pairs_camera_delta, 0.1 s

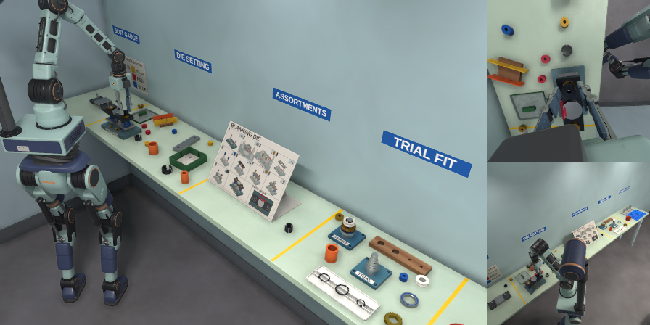R -604 -272 2199, 0 85 53, -55 44 -70, 41. Base. Camera 1089, 0 -85 -53

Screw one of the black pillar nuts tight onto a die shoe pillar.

position x=+0 y=-1 z=+1 rotation rx=+0.4 ry=-22.8 rz=-14.4 | base forward=+0 left=+0 turn_left=+0.0
